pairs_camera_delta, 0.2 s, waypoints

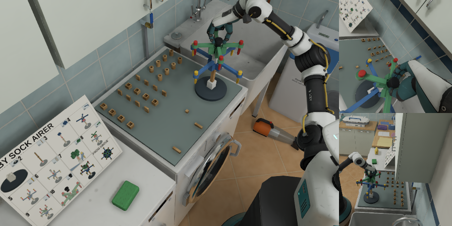R 206 -304 1174, 0 62 79, -97 -18 14, 28, tips 15 25 124, 24 68 125, 6 68 126, -9 41 57, -22 41 51. Base. Camera 1901, 0 -62 -79

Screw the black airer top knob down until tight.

position x=+1 y=+1 z=+0 rotation rx=-0.1 ry=-4.0 rz=-5.1 grip=+8 thumb thumb_x=+0 thumb_y=-4 thumb_z=+0 index index_x=+1 index_y=+5 index_z=+0 middle middle_x=+0 middle_y=+5 middle_z=+0 ring ring_x=+0 ring_y=+0 ring_z=+0 little little_x=+0 little_y=+0 little_z=+0 | base forward=+0 left=+0 turn_left=+0.0
